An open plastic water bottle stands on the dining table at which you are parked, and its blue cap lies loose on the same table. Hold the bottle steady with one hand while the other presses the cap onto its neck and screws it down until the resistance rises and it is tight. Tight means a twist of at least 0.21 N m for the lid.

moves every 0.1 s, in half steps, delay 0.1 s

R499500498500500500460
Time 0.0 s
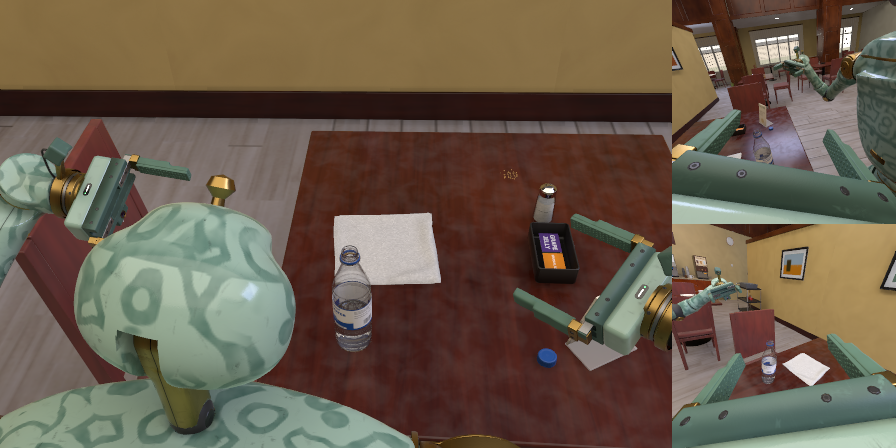C541 R554642393431506572566467567110e581697312 L439644423597507476475535410110e356680383

R502510506494500506460 L504506501499498503500
R507528514483502519460 L514516504498496505500
R513548525469504532482 L524526507495494510500
R516562534460504542500 L531536508492492513500
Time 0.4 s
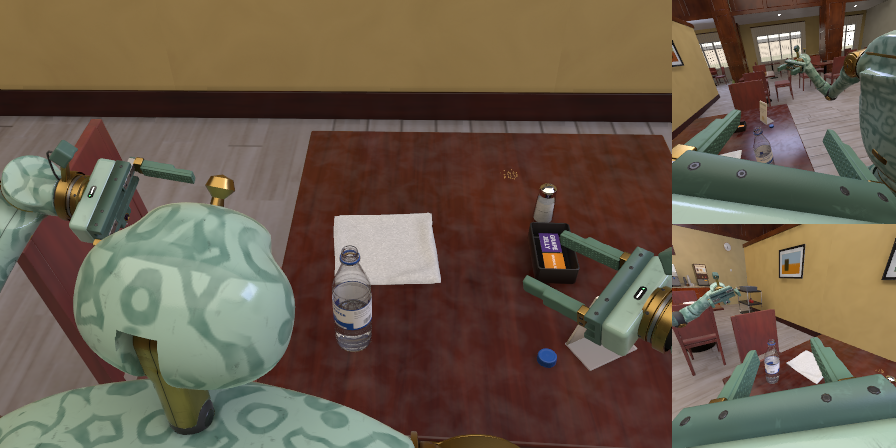C541 R554644394430506572568475569069e580698312 L440646423597509478476534409110e356680383

R518570540455504546500 L535540509490488514500
R518574540453506546500 L535542509490488514500
R518574538453506548500 L535542509492488513500
R518574538453506548500 L536542511492488513500
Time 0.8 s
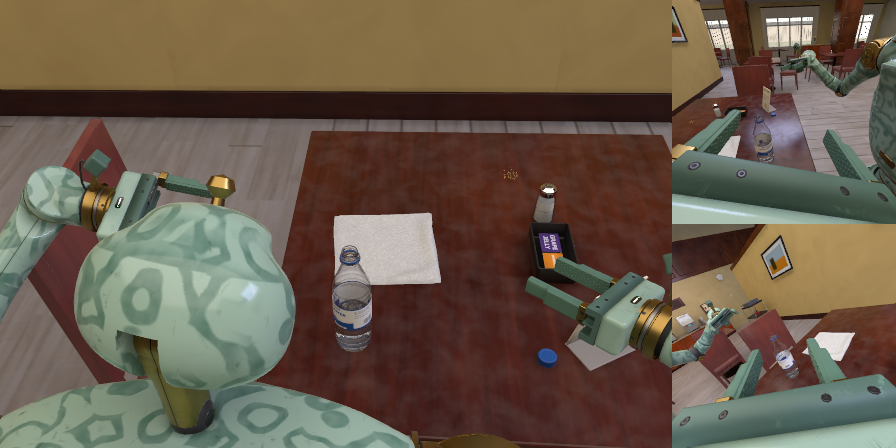C541 R559660404430506572570526566060e577701311 L448655425597518485480525405110e357681383

R517570536449506535500e505496507 L536542511490488514500
R514564529441508512500e534468505 L536542511490488514500
R514556523437510497500 L533540510492486513500
R515556518435512489500 L533540510492486513500
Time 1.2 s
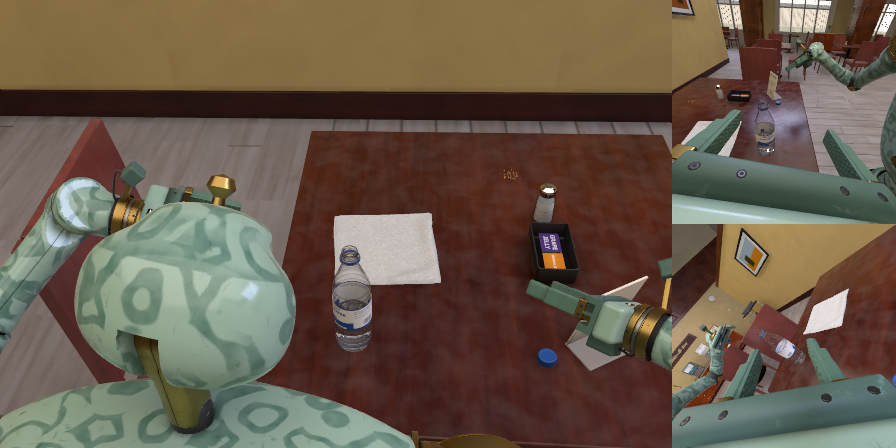C541 R561673410431516571564559549060e578700312 L455663427596526491486518403110e359682384

R517556517437514488500 L533540510492486513500
R515554518436518487500 L536542511492486513500
R514552516438522486500 L536540511492486513500
R516552516439524483500e539424544 L535540509491486512500
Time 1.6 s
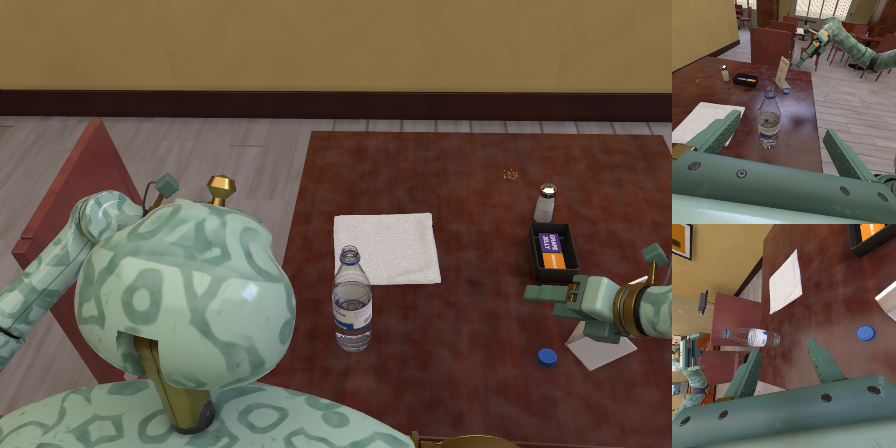C541 R565686415442556559573568507060e590685315 L463672430594535499495510401110e362683386

R518552515443528482500e529432551 L533540510491486512500
R520550514444532479500e518446562 L536540511491484512500
R520550510445534477500e505468568 L536538511493484511500
R520550510447534476500 L535538509493486511500
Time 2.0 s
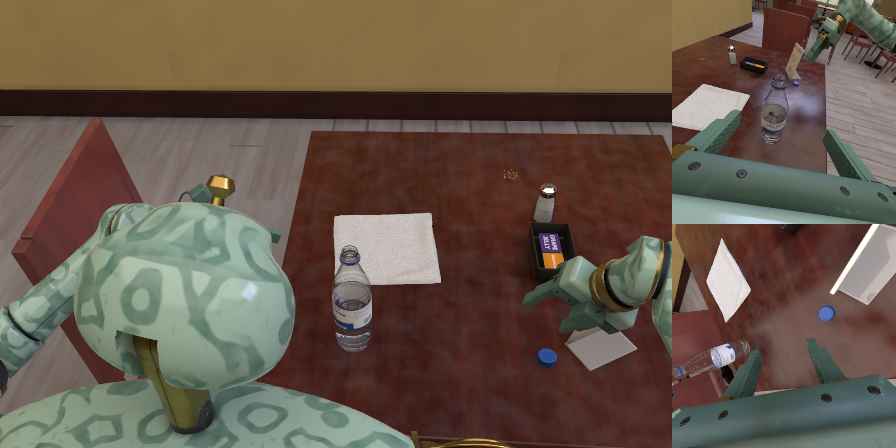C541 R569697418462584539578552465060e597671325 L471681432590543507505504400110e366684388

R519548510450536473500 L535538509493486511500
R517546511453536470500 L537536508495488510500
R514542510459528468500 L532532506496490506500
R512536509466514470500 L527526505
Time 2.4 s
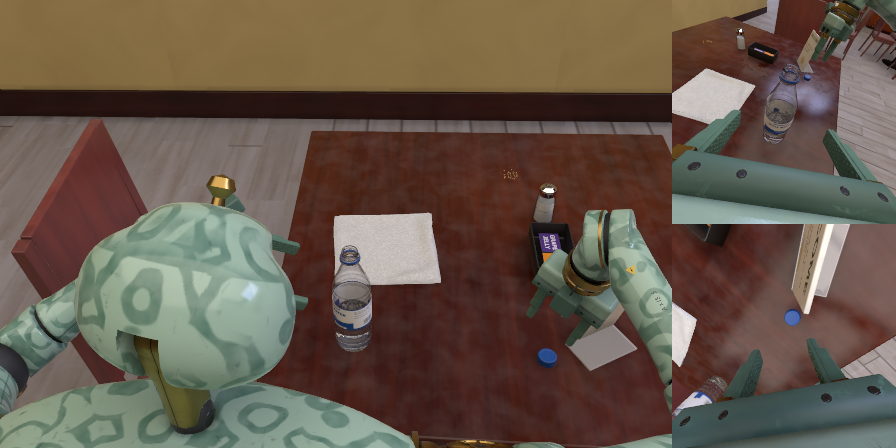C541 R572707421484597516572523435060e594669342 L477688434586549512513501401110e372685391

R508524506477504478500e486482545 L518516502
R505510502
hold
L499498498
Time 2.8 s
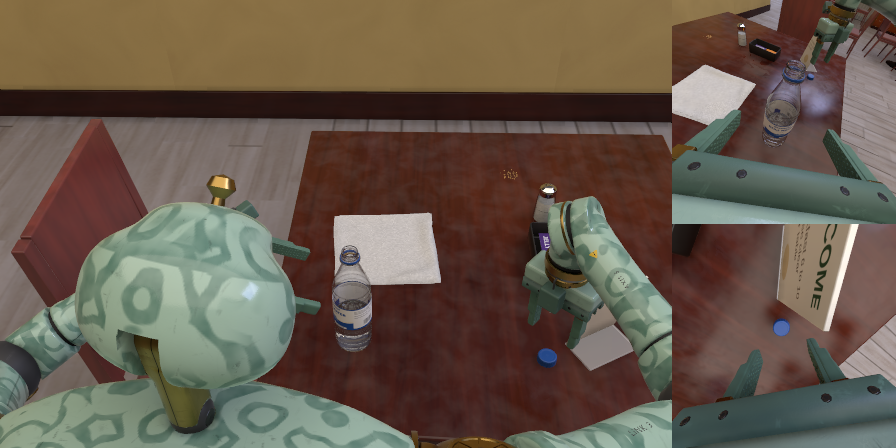C541 R575712422500600499569500428060e591666352 L481692435586550513516500401110e376687391

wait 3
R499498498
hold
hold
R500518500499494498483 L513520502501500502474
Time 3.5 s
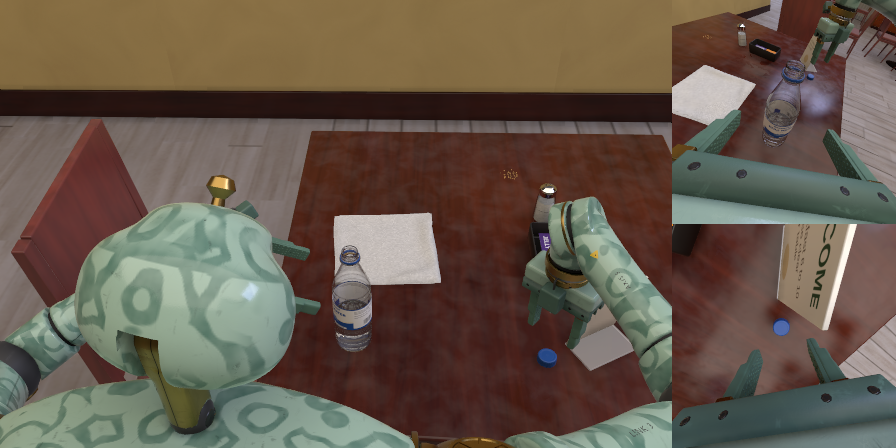C541 R574712422500600500569500428060e591666352 L481692435586550513516500401110e376687391

R501538504499490498500e498504501 L529546505
R505556507500490500500 L545568507
R507560508502492499500 L555576510
R504558505502494499500 L560574508
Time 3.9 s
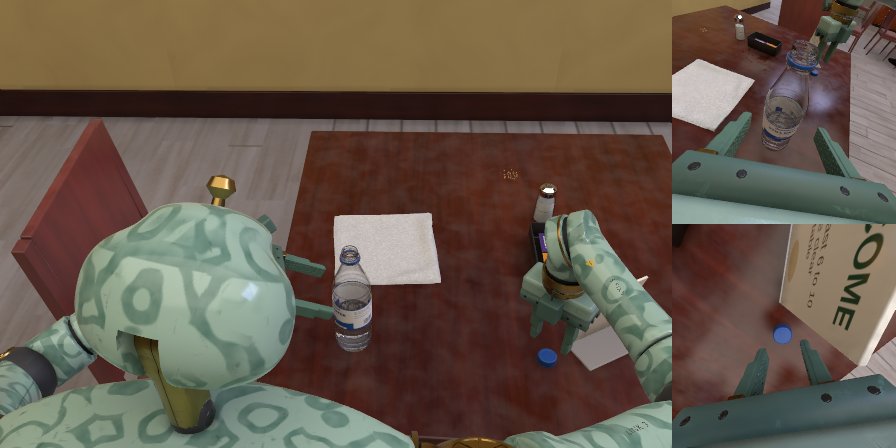C541 R575721423500600500574500432043e590668352 L488702436585550513515500401084e381690391

R503546501 L560562507
R500530500 L544542506
R499518498500500500500 L527524503
R499508498 L513510502
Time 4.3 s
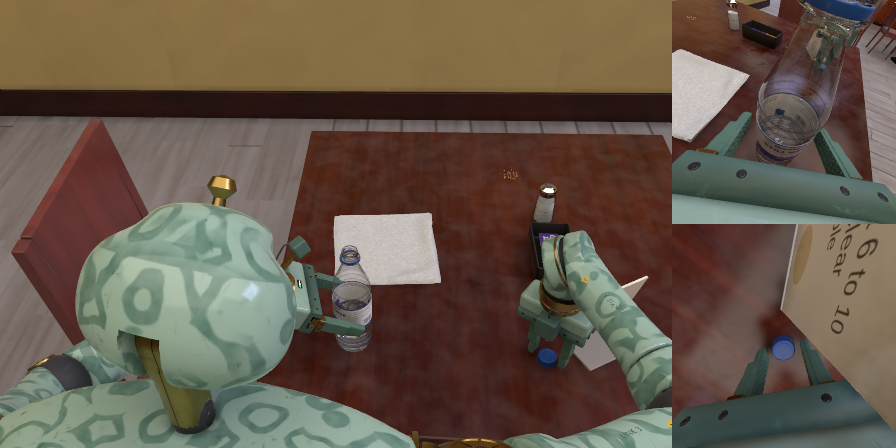C541 R575729424500600500575500434043e589672352 L499713438585550513515500401084e392695390

R499502498
L499500498500502500500
hold
hold
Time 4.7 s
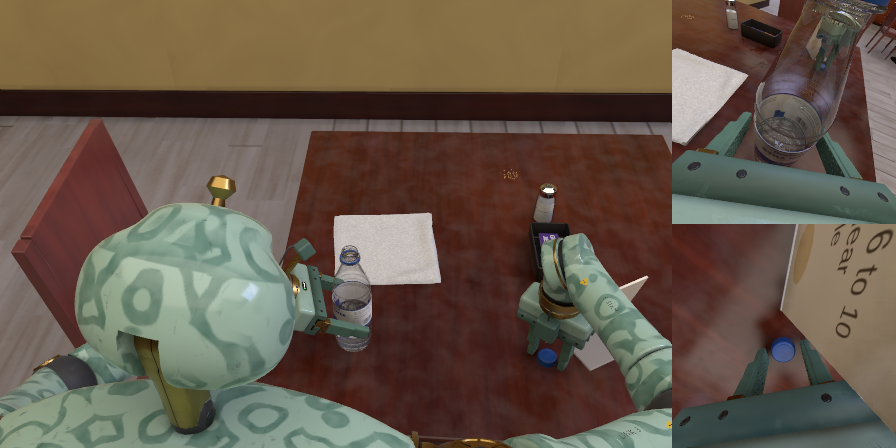C541 R575730424500600500575500434043e588673352 L500714438586550513515500401084e394695390

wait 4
L500496500
hold
L499498498
hold
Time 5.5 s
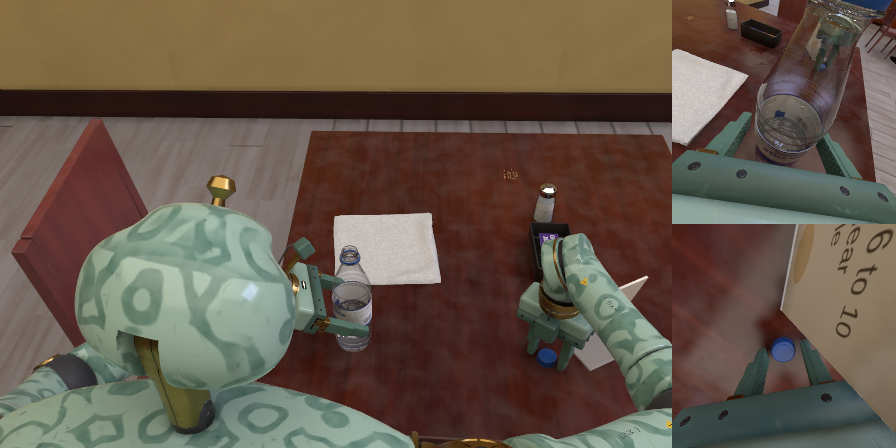C541 R575730424500600500575500434043e588673352 L500714438586550513515500401084e394695391

R500500500500500500496 L499500498500500500496
R501502502
R501504502500500500496 L500498500500500500496
hold
R499500498500500500496 L500498500502500499496
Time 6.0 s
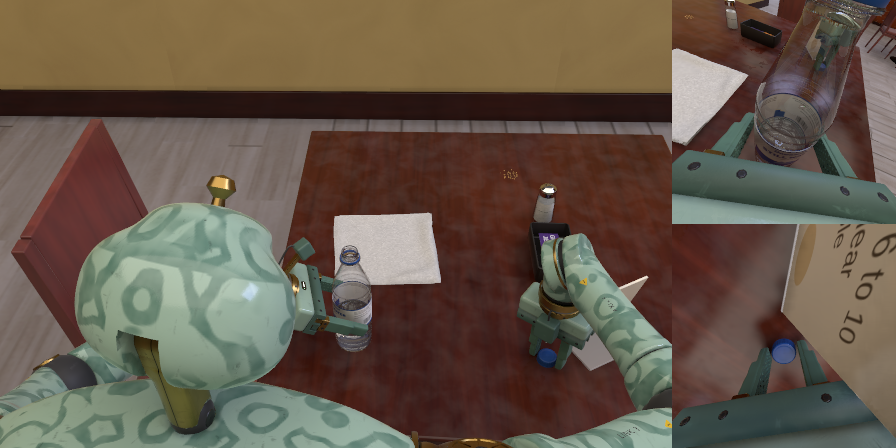C541 R576731424500600500575500434036e588673353 L500714438586550513515500401076e394695390

R499498498 L499500498
R499498498500500500496 L499500498500500500496
hold
R500498500500500500496 L500498500500500500496
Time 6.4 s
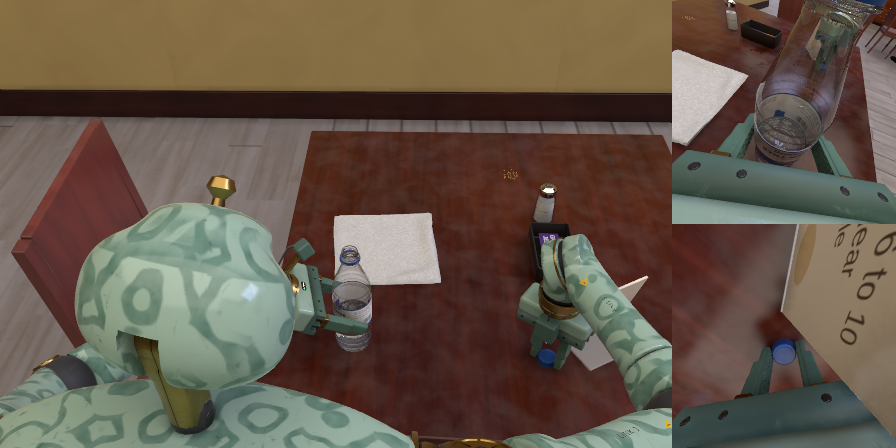C541 R576731424500600500575500434031e588673353 L500714438586550513515500401068e394695390

R500496500500500500505
R496482495 L499498498500500500496
R493458486
R481430477 L499498498500500500496
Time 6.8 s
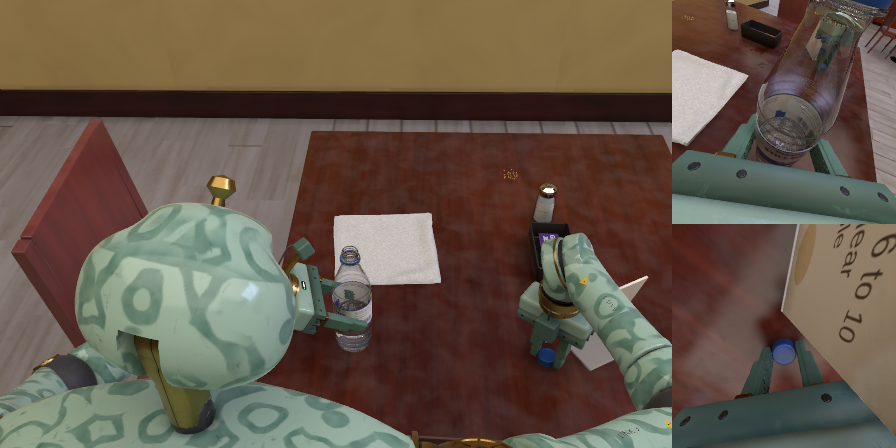C541 R575730424500600500575500434031e588672353 L500714438586550513515500401062e394695390

R463412467
R445408471499484503500 L499498498500500500496
R434416487499452503500 L499498498500500500505
R427426504499424503500
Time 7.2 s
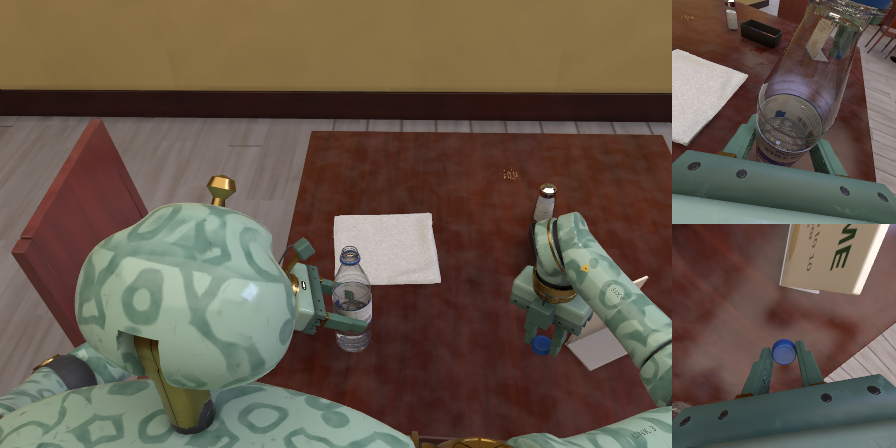C541 R569714418500600500577500437031e592665350 L500714438586550513515500401061e394695390

R424434514498410501500
R425438516498406501500
R426438518501404502500
R424438520501402502500
